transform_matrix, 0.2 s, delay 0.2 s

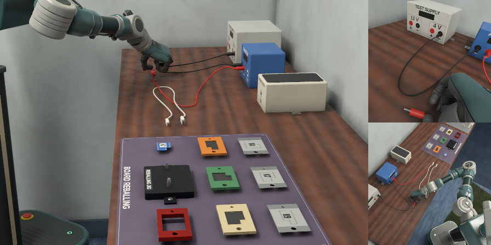R 281 -411 21, 29 34 -89, 75 -66 0, 9, tips 17 30 106, 18 64 108, 7 43 74, -10 40 66, -21 39 59. Base. Camera -1244 -1471 536, 79 49 -35, 53 -85 0
matrix: 0.590 0.752 0.293 0.281 0.673 -0.659 0.337 -0.411 0.447 -0.002 -0.895 0.021; gripper: 0.009; thumb: 0.017 0.030 0.106; index: 0.018 0.064 0.108; middle: 0.007 0.043 0.074; ring: -0.010 0.040 0.066; little: -0.021 0.039 0.059
base: 0.000 0.000 0.000

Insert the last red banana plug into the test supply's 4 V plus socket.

matrix: 0.555 0.786 0.273 0.287 0.702 -0.618 0.354 -0.399 0.447 -0.005 -0.895 -0.003; thumb: 0.016 0.029 0.106; index: 0.017 0.064 0.108; middle: 0.006 0.044 0.074
